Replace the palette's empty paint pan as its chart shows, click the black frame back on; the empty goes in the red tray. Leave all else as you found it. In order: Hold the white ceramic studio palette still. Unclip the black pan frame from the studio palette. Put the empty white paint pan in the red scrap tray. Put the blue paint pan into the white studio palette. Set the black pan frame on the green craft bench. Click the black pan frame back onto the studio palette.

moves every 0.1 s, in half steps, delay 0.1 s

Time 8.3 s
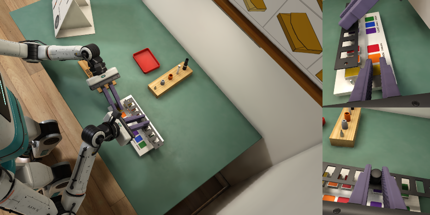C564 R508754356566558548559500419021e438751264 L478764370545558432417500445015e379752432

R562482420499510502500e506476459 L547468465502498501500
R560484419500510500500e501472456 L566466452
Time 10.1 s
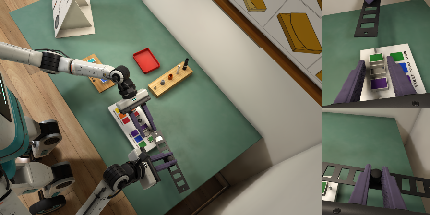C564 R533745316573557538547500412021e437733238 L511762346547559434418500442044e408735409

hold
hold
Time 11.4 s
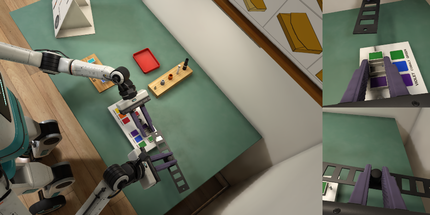C564 R533745316573557538547500412021e437733238 L511763346547559434418500442031e407736408

L498468507
L489458532503496503500
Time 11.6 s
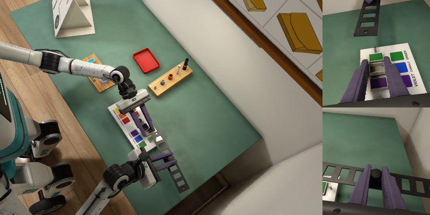C564 R533745316573557538547500412021e437733238 L511760346547559434418500442031e408735409

L480456559504494507500
L475462581504492509500e487498547
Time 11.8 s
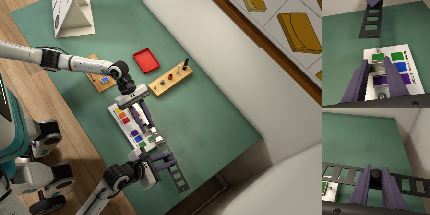C564 R533745316573557539547500412021e437733238 L509756350547561436420500440031e408735411

L475474591504490507500
L477484599504488507500
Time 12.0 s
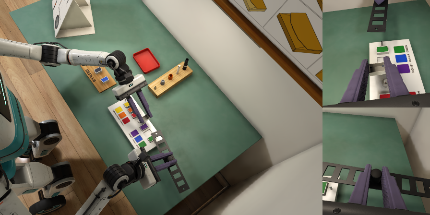C564 R533745316573557539547500412021e437733238 L507752360548563439422498438031e406734417

L483488603503488505500
L489492604503488503500
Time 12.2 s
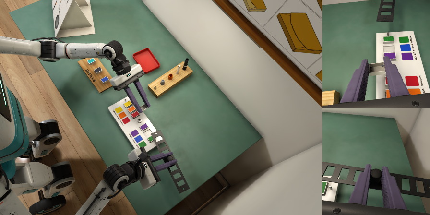C564 R533745316573557539547500412021e437733238 L504751371549565442425498434031e404735423

L493494603503486503500e477500541
L497496604502484501500
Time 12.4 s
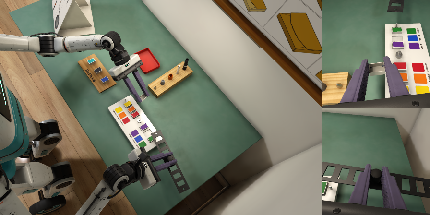C564 R533745316573557538547500412021e437733238 L503750385552567446430498429031e400735431

L502500605500484500500
L506502606499484496500
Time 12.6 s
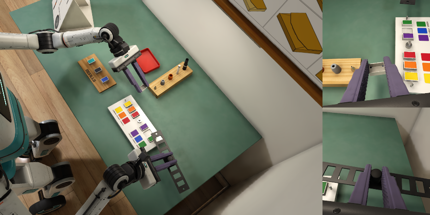C564 R533745316573557539547500412021e437733238 L503750394554567449433498426031e399735433

L510502605500484494500
L514504604500482494500
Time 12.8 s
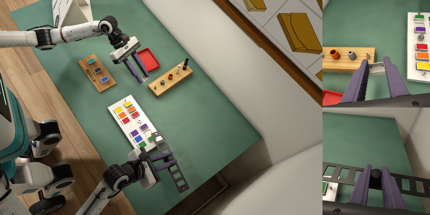C564 R533745316573557539547500412021e437733238 L504750406558566452437499422031e396734437

L518506603499480494500
L522510602496480493500e491496513
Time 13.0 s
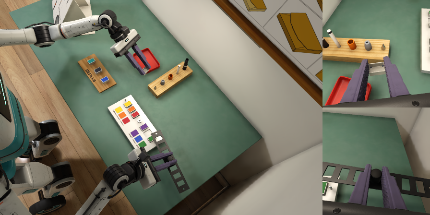C564 R533745316573557538547500412021e437733238 L506750417563564456443500418031e394734441

L523514597498482492500e496498507
L517518576499486494500
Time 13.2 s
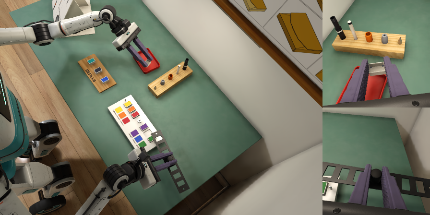C564 R533745316573557538547500412021e437733238 L509752428567562459449499414031e393733442

L513516550499490494500
L508510525
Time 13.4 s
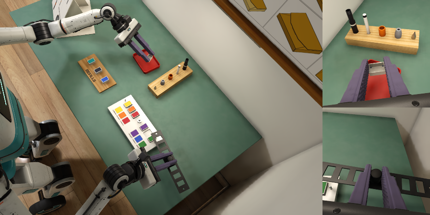C564 R533745316573557538547500412021e437733238 L510754436570560462453500412031e393733443

L502506508
L500500500500498500500
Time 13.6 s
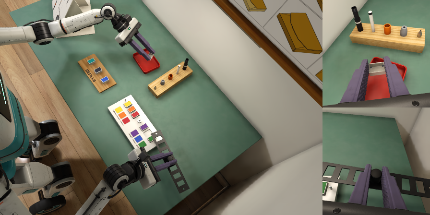C564 R533745316573557538547500412021e437733238 L511754438572559463454500411031e392733443

hold
hold
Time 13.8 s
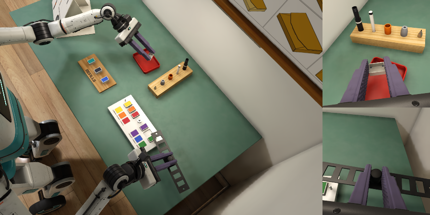C564 R533745316573557538547500412021e437733238 L511754438572559463455500411031e392733443

L498516492
L494532485500502500500
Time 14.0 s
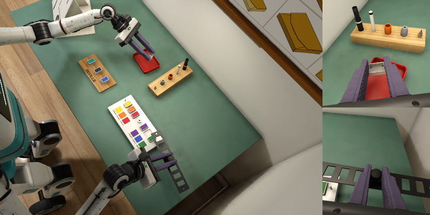C564 R533745316573557538547500412021e437733238 L511755438572559463455500411031e392733443

L492540485
L493538489
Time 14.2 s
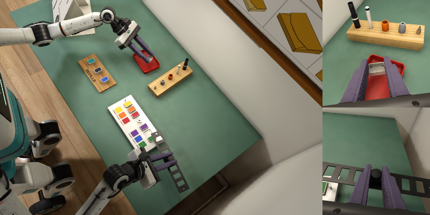C564 R533745316573557538547500412021e437733238 L510759436572559463454500411031e391735443

L496532493
L500524498500500500510
